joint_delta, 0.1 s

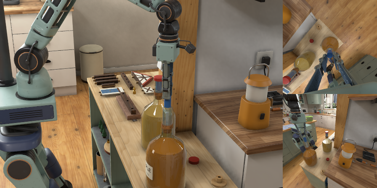R joints 16 27 -24 87 12 68 -11, 471 -284 387, 1 0 -100, -51 -86 0, 23. Torso joints 405. Base. Camera 38 -1557 946, 24 89 -39, 97 -26 0

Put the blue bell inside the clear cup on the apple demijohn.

R488512485519514474489497 T501 B500500500
